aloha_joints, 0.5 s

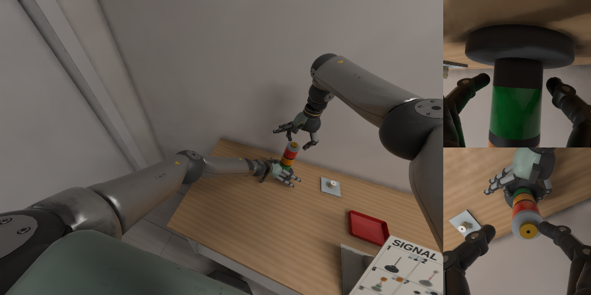R joints 97 2 -110 34 -84 20 60, 698 -128 275, 1 0 -100, 47 88 0, 50, tips 0 -35 145, 23 101 131, 0 33 146, -23 101 131. L joints 60 0 -111 41 2 -3 -4, 728 -124 44, 60 -58 -55, 70 72 0, 67, tips 0 45 145, 23 -98 133, 0 -40 147, -23 -102 129. Torso joints 911. Base. Camera 133 24 777, 64 21 -74, 31 -95 0
[1.050, 0.007, -1.932, 0.717, 0.039, -0.059, -0.078, 0.53, 0.000, 0.045, 0.145, 0.023, -0.098, 0.133, 0.000, -0.040, 0.147, -0.023, -0.102, 0.129, 1.695, 0.036, -1.925, 0.599, -1.464, 0.348, 1.055, 0.40, 0.000, -0.035, 0.145, 0.023, 0.101, 0.131, 0.000, 0.033, 0.146, -0.023, 0.101, 0.131, 0.911, 0.000, 0.000, 0.000]

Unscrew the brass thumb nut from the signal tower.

[1.045, -0.004, -1.931, 0.695, 0.039, -0.052, -0.078, 0.31, 0.000, 0.026, 0.144, 0.023, -0.102, 0.130, 0.000, -0.025, 0.144, -0.023, -0.101, 0.130, 1.695, 0.035, -1.926, 0.597, -1.464, 0.349, 1.054, 0.40, 0.000, -0.036, 0.145, 0.023, 0.103, 0.129, 0.000, 0.033, 0.147, -0.023, 0.103, 0.129, 0.911, 0.000, 0.000, 0.000]
